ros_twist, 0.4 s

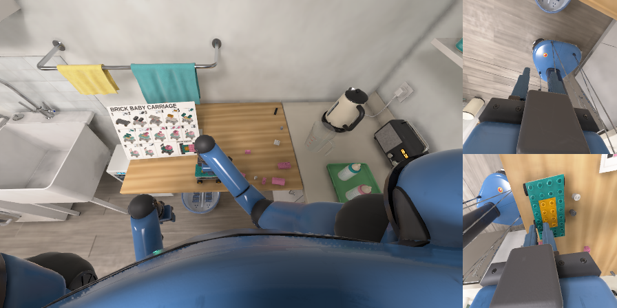R 449 26 108, 0 0 -100, 99 -15 0, 15. L 265 235 91, 0 0 -100, 0 -100 0, 40. Base. Head -10 59. Camera 97 -10 833, 51 -9 -86, -17 -99 0

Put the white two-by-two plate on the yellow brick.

right_twist: {linear: {x: 0.105, y: -0.247, z: -0.010}, angular: {x: 0.01, y: 0.00, z: -0.21}}
right_gripper: {position: 0.031}
left_twist: {linear: {x: 0.000, y: 0.000, z: 0.000}, angular: {x: 0.00, y: 0.00, z: 0.00}}
left_gripper: {position: 0.040}
cmd_vel: {linear: {x: 0.000, y: 0.000}, angular: {z: 0.000}}
head: {pan: 0.00, tilt: 0.00}
